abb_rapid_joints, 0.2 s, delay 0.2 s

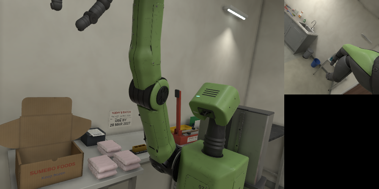R joints 138 -9 29 -108 0, 527 -54 564, 40 -7 -92, 91 15 39, 16, tips 15 25 124, 15 68 125, 6 43 74, -10 40 66. Torso joints 443. Base. Camera 651 230 491, -71 -69 -13, -70 70 11
MoveAbsJ [138.5,-9.4,29.4,-107.7,0.2], vmax, fine, tool0;
g_MoveTo 15.9;
Set_thumb [14.6,24.8,124.2];
Set_index [15.1,67.9,125.2];
Set_middle [6.4,43.5,74.4];
Set_ring [-10.2,40.2,66.3];
Set_torso [442.8];
Set_base [0.0,0.0,0.0];

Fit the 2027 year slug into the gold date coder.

MoveAbsJ [138.2,-9.3,30.0,-108.0,0.1], vmax, fine, tool0;
g_MoveTo 15.4;
Set_thumb [14.7,24.8,124.2];
Set_index [15.1,68.0,125.1];
Set_middle [6.3,43.4,73.8];
Set_ring [-10.2,40.2,66.4];
Set_base [0.2,0.0,-8.9];
